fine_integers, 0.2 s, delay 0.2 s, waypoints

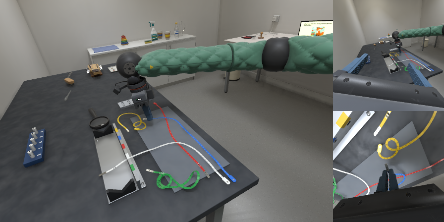R 913 -188 55, -16 -9 -98, 59 -80 -2, 6. L 627 267 269, 71 -70 -7, -67 -64 -37, 110. Base. Camera 516 231 426, 51 -68 -52, -83 -56 -8
91283,-18800,5461,29358,9694,-2884,551,62743,26652,26904,17759,-11568,19340,11000,0,0,0

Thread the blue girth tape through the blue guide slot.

90151,-13535,5461,26770,14890,-2191,12,62726,26614,26934,17757,-11578,19353,11000,-25,1,0
